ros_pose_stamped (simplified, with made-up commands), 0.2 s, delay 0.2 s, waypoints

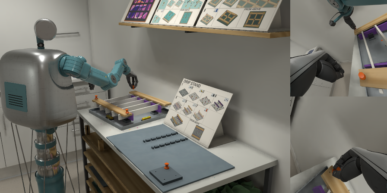R 695 -186 127, 5 -9 -99, 99 -12 6, 3, tips 14 36 124, 22 52 124, 4 55 125. L 423 -24 162, 0 0 -100, -98 -22 0, 0, tips 14 -43 123, 21 -50 125, 5 -49 125. Base. Camera -1110 -1396 687, 82 50 -28, 52 -86 -2
right_pose: {position: {x: 0.6948, y: -0.1856, z: 0.1268}, orientation: {x: 0.749, y: 0.661, z: -0.009, w: 0.051}}
right_gripper: {position: 0.0028}
right_thumb: {thumb_x: 0.0144, thumb_y: 0.0357, thumb_z: 0.1237}
right_index: {index_x: 0.0215, index_y: 0.0522, index_z: 0.1241}
right_middle: {middle_x: 0.0035, middle_y: 0.0547, middle_z: 0.1246}
left_pose: {position: {x: 0.4229, y: -0.0244, z: 0.1621}, orientation: {x: 0.782, y: -0.624, z: -0.002, w: 0.002}}
left_gripper: {position: 0.0000}
left_thumb: {thumb_x: 0.0139, thumb_y: -0.0432, thumb_z: 0.1233}
left_index: {index_x: 0.0209, index_y: -0.0500, index_z: 0.1253}
left_middle: {middle_x: 0.0046, middle_y: -0.0487, middle_z: 0.1247}
base: {forward: 0.0000, left: 0.0000, turn_left: 0.000}

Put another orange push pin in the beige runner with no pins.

right_pose: {position: {x: 0.6963, y: -0.1817, z: 0.1201}, orientation: {x: 0.748, y: 0.660, z: -0.015, w: 0.062}}
right_gripper: {position: 0.0000}
right_thumb: {thumb_x: 0.0141, thumb_y: 0.0421, thumb_z: 0.1217}
right_index: {index_x: 0.0210, index_y: 0.0481, index_z: 0.1225}
right_middle: {middle_x: 0.0047, middle_y: 0.0510, middle_z: 0.1233}
left_pose: {position: {x: 0.4237, y: -0.0236, z: 0.1621}, orientation: {x: 0.780, y: -0.625, z: -0.001, w: 0.001}}
left_thumb: {thumb_x: 0.0160, thumb_y: -0.0527, thumb_z: 0.1200}
left_index: {index_x: 0.0203, index_y: -0.0412, index_z: 0.1216}
left_middle: {middle_x: 0.0048, middle_y: -0.0456, middle_z: 0.1232}
base: {forward: -0.0004, left: -0.0003, turn_left: -0.001}
